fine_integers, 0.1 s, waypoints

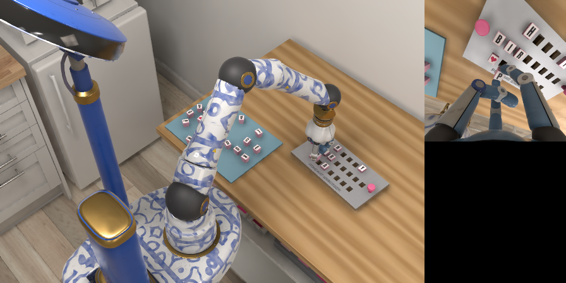R 556 -20 72, -1 5 -100, -1 -100 -5, 30, tips 0 29 102, 17 10 152, -17 11 151. Base. Camera -415 -717 1513, 40 50 -76, 75 -66 -5
55609,-1958,7171,-30908,199,232,2965,0,2872,10217,1707,958,15158,-1660,1145,15150,0,0,0

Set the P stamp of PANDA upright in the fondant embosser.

56469,-2456,6561,-30908,903,10,1405,0,2819,10155,809,861,14895,-809,1045,14894,43,-11,3
